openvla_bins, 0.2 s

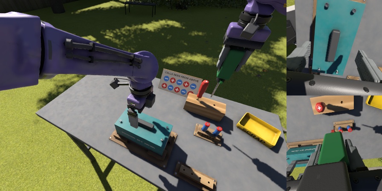R 294 -105 439, -1 71 70, 91 29 -28, 46. L -9 71 489, -1 70 72, 45 -64 62, 94. Base. Head 3 45. Camera 571, 0 -70 -71

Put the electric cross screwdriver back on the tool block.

161 122 149 127 131 131 98 130 128 127 128 128 128 255 128 128 128 128 128
